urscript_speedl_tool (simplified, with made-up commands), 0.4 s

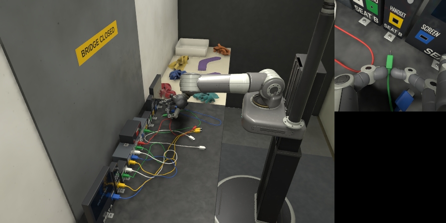R -33 1037 1427, -67 74 -10, -27 -11 96, 5, tips 0 -17 160, 30 109 170, 0 11 160, -30 121 160. Camera 1047, -2 58 82, 100 3 0

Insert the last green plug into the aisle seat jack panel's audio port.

speedl(in_tool([0.003, -0.002, -0.008, 0.00, 0.00, 0.00]), a=5)
rq_move(255)
set_thumb([0.000, 0.002, -0.002])
set_index([0.000, -0.010, 0.004])
set_middle([0.000, 0.000, 0.000])
set_ring([0.000, -0.003, 0.002])
